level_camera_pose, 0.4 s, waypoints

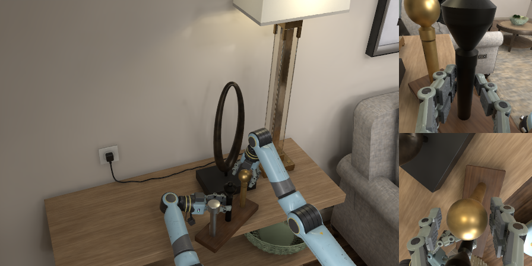R 180 1162 1342, -18 96 20, 85 25 -47, 65. L 117 1231 1262, 98 16 14, 14 1 -99, 25. Camera 2100, 0 58 82, 100 -1 0
R545791585482596520585525453065 L529808565598516514514501401025

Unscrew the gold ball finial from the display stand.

R545791585483596520512522403065 L529807565598515514514501401000
